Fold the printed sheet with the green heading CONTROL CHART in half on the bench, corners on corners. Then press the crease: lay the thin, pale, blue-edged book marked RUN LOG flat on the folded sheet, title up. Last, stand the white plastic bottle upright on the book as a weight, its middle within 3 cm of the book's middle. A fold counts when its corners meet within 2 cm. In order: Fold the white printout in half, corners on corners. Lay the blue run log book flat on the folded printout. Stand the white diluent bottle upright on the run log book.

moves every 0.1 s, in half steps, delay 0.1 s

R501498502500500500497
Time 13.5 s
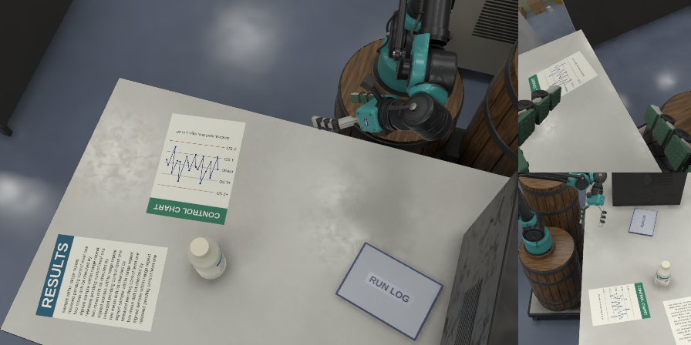C567 R514794414435562543572533561116

R487506499501496497500
R465516497502492496490
R437530496505486492500
R412544493507480488487
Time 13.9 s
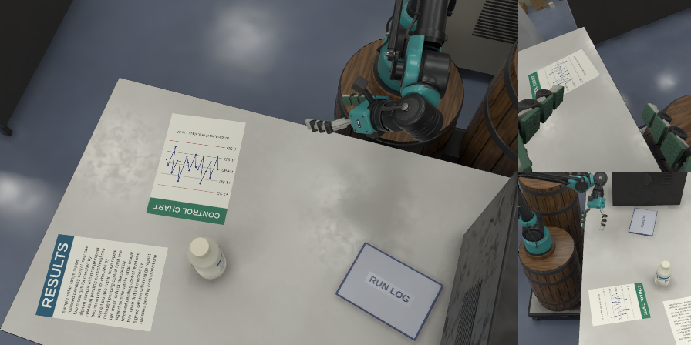C567 R509797413434563542570531564107

R397552493507476486500
R392554492507474488490
R390552493506472491500
R390552493507472493491
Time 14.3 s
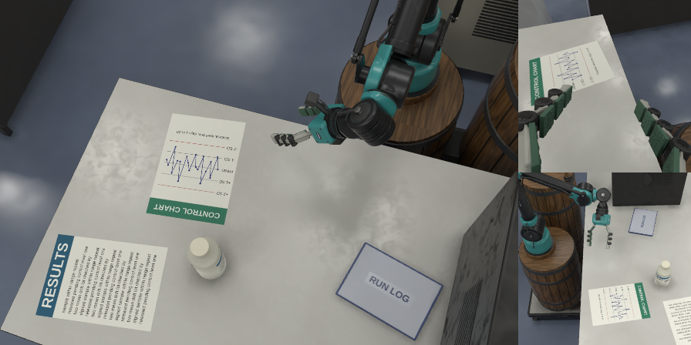C567 R486809412434567534560520577091

R390552493508472495500
R392554492508472495490
R392554492508474497500
R390552493510474501491
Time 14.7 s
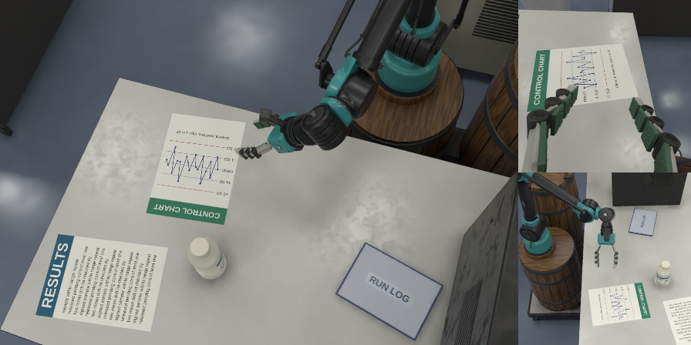C567 R462821410432569526545511589077

R390552493511474502500
R392552492511474502493
R397554493509476503500
R410558494509478503500
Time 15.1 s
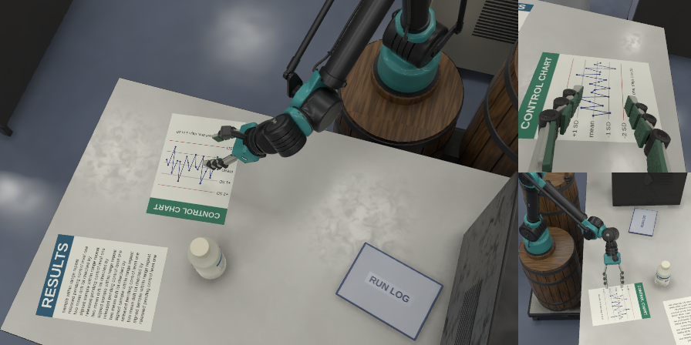C567 R438833408428566518527504596064

R438558497507484503500
R473552499
R496534501
R503514501
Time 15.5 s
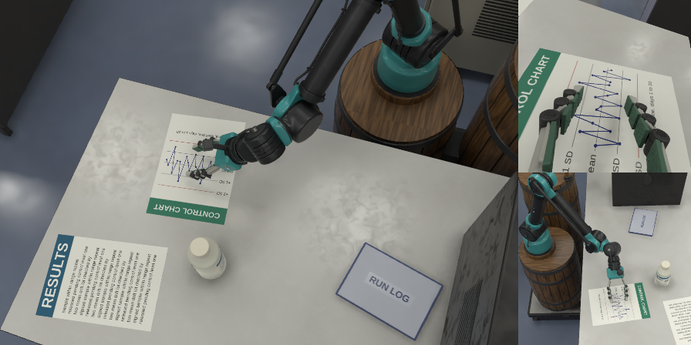C567 R426845407425565514519500598064

R503502501500500500500
hold
hold
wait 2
R504494502
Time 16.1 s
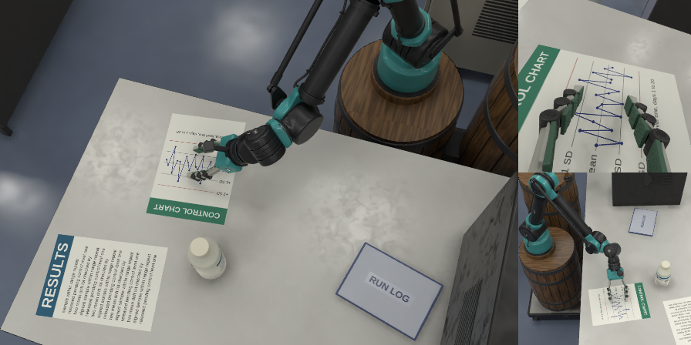C567 R427846407425565514519500598064

R504492502
hold
hold
hold
R501500502
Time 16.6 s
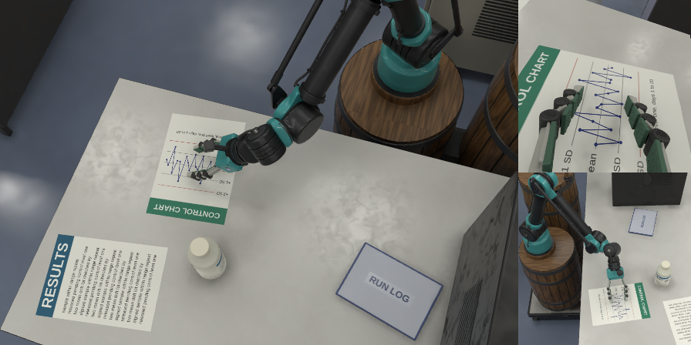C567 R427846407425565514519500598064

R503506501
R504508502
R504508502
R504508502
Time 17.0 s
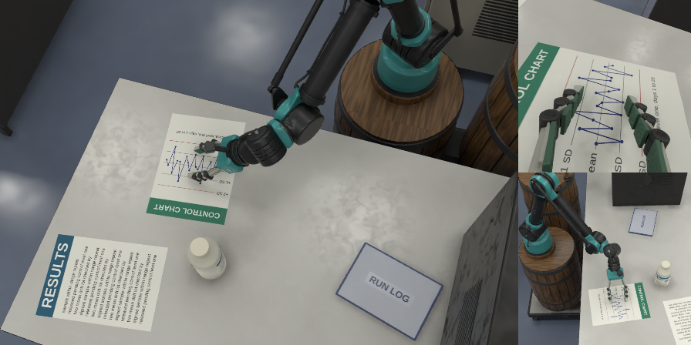C567 R427848408425564514519500598064

R504508502
R501508502
R501508502
R501508502
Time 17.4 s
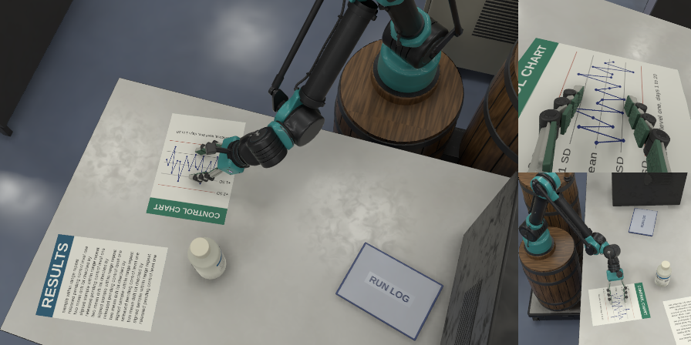C567 R427850408425564514519500598064

R501496502
hold
hold
hold
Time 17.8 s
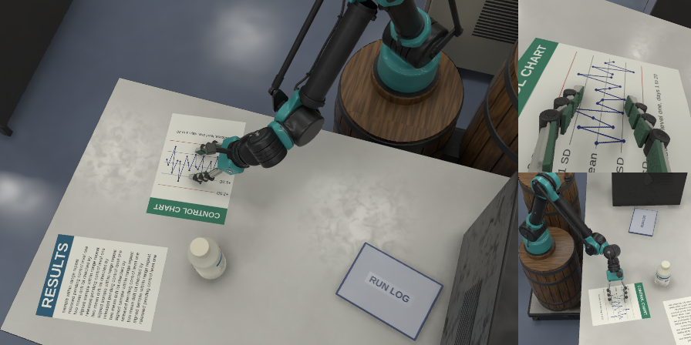C567 R427850408425564514519500598064

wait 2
R503500501
R503500501500500500490
R501500502500500500490
R501500502500498500490
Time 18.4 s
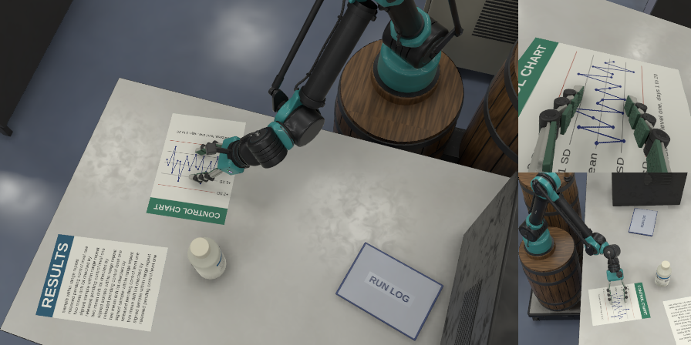C567 R427850408425564514519500598064

hold
R501502502500500500490
R500502500500500500490
R500502500500500500490
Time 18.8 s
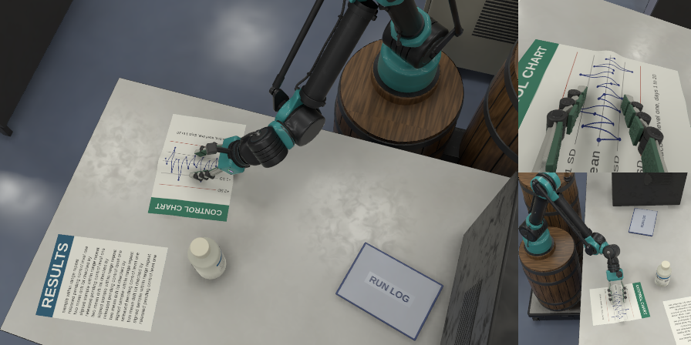C567 R427850408424564514518500598053

R501502502499500498490
R501504502499500498490
R499504503500500500490
R500504500500500500490
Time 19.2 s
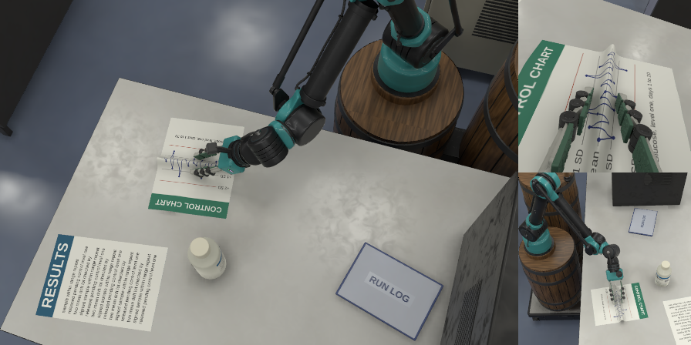C567 R428850408424564514518500598034

R500504500499500498490
R500504500501500497490
hold
R501502502499500498491
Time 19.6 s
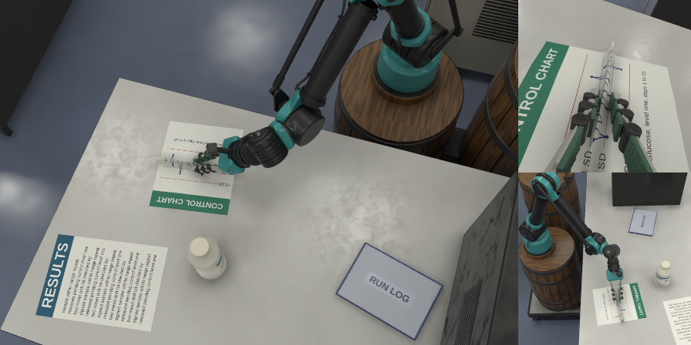C567 R427850408424564514518500598017

R499498503499500498492
R499492503500500500494
R501486502
R503484501
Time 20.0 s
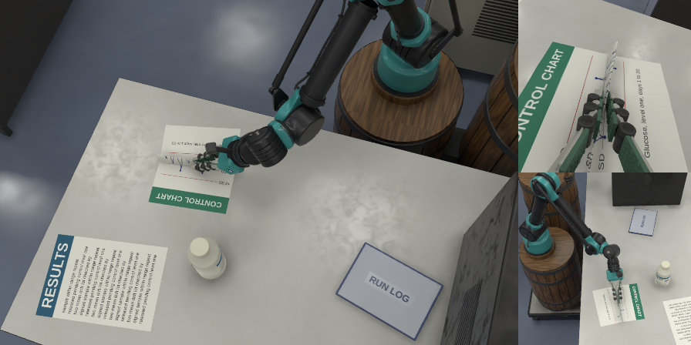C567 R427849408424564514518500598007

R503478501498502501500
R501468502497504502500
R500446500489506505495
R501430497479512511500
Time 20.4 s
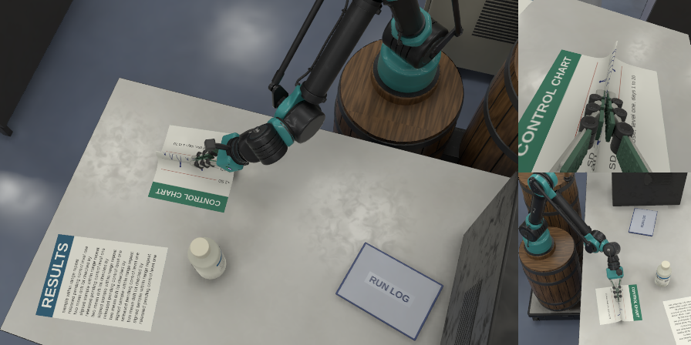C567 R427844408424564514520502598002

R501430490469518518500
R497438481461524521500
R494450476456526524500
R495460474453528526500
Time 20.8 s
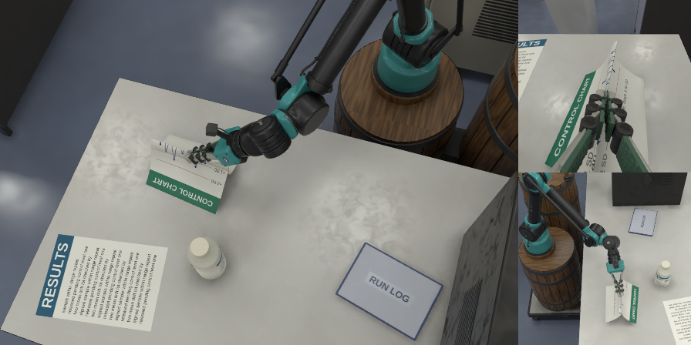C567 R427830404419557511532529590001

R494464473453528526500
R496464472453528526500
R494466473453528526500
R495470474454528525500
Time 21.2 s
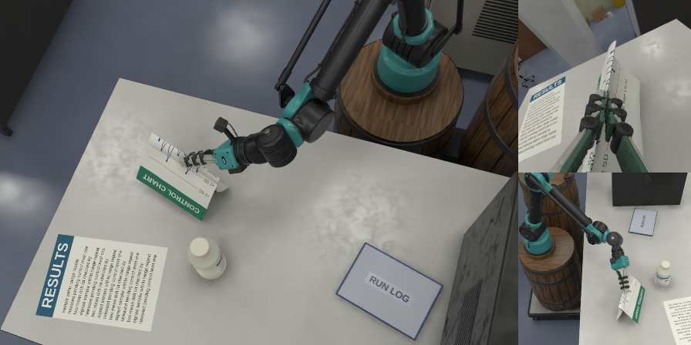C567 R425823398411544511540565565001

R496476479463522520500
R497480485474516515500
R501488494486508507500
hold
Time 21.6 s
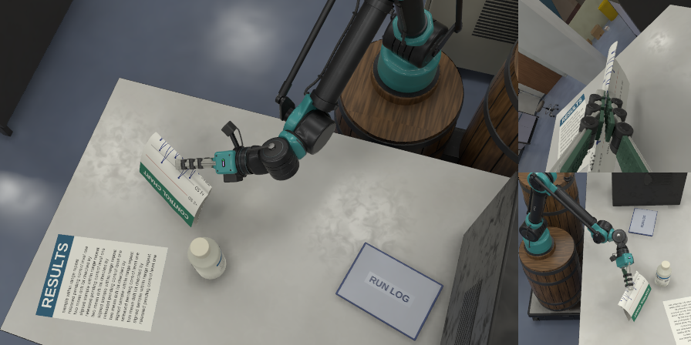C567 R424818394408536514538583541001

R501496502
hold
hold
R506506506489500509500
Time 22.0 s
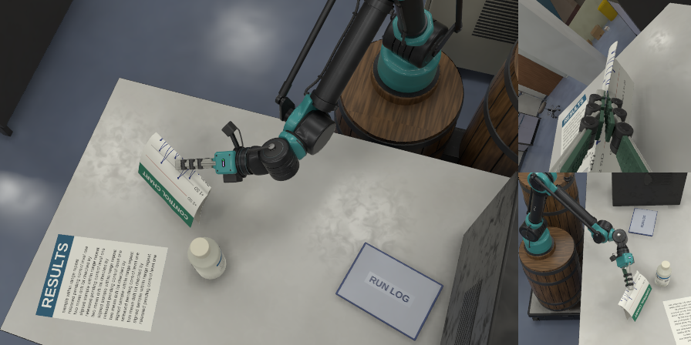C567 R424818394408536514538583540001

R508516509480500520500
R512524511473500527500
R515530516471500526500
R523542523
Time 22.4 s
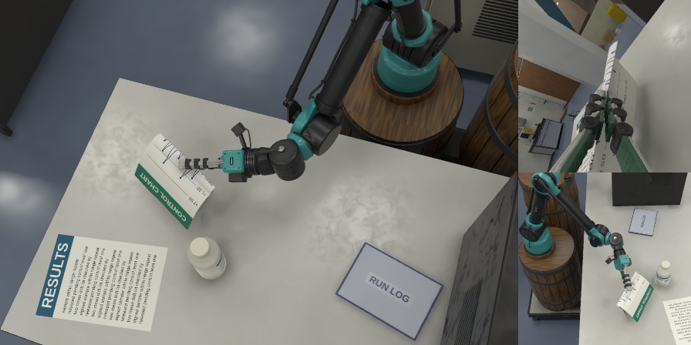C567 R426823395403523509524593526002

R527552530502502496500
R530550531518502481500
R529544529527502473500
R526536526531500468500
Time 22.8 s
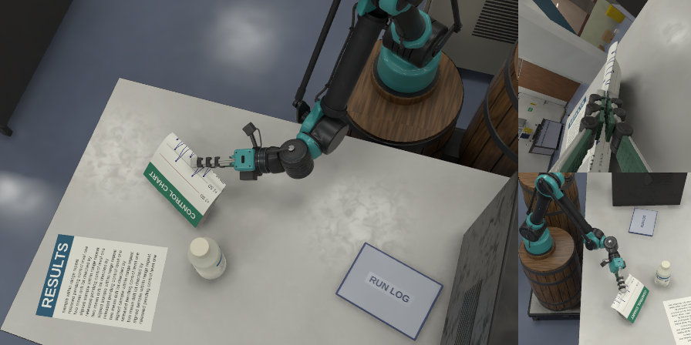C567 R431834401404527511529591531002

R521530522531500468500
R518526520531500470500
R515522516529500471500
R513518513527500473500
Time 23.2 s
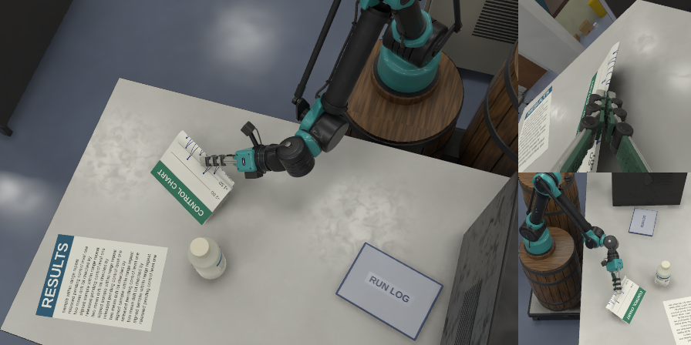C567 R435841406412544519547572550001

R512514511526502474500
R508512509527502475500
R507510507525500476500
R507510507523500477500
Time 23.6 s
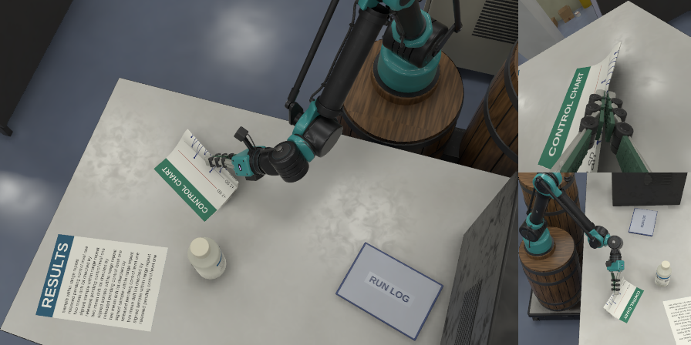C567 R437845408422555530560550562002

R507510507523500477540
R504508507522500479540
R504506507518500481540
R505504504511500488540
